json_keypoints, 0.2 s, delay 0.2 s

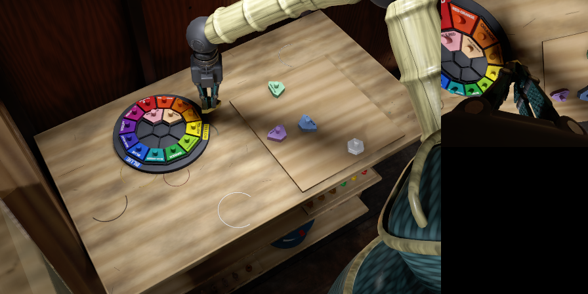R 816 -145 114, 0 0 -100, -60 -80 0, 10. Base. Camera 37 392 1188, 47 -34 -81, -63 -78 -4
{"arm": {"points": [816.1, -144.5, 233.5, 824.6, -132.8, 113.5, 806.9, -156.4, 113.5]}, "base": [0.0, 0.0, 0.000]}

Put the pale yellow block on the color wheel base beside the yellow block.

{"arm": {"points": [830.4, -94.1, 230.1, 831.5, -84.8, 110.0, 828.6, -104.6, 110.2]}, "base": [-0.1, 0.0, 0.000]}
